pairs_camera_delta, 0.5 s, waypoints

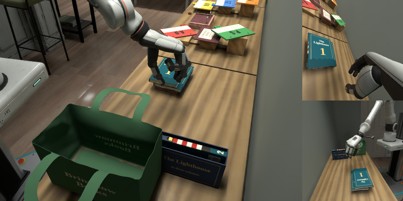R 65 -79 833, 16 86 47, 94 -29 19, 37, tips 21 37 177, 34 96 178, 9 95 178, -14 57 94, -31 55 85. Base. Camera 631, 0 -76 -65

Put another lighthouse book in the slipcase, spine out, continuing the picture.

position x=-53 y=-78 z=+143 rotation rx=+7.8 ry=+32.1 rz=-1.6 grip=+1 thumb thumb_x=+0 thumb_y=+0 thumb_z=+0 middle middle_x=-1 middle_y=+0 middle_z=+1 ring ring_x=+0 ring_y=+0 ring_z=+0 little little_x=+0 little_y=+0 little_z=+0 | base forward=+0 left=+0 turn_left=+0.0
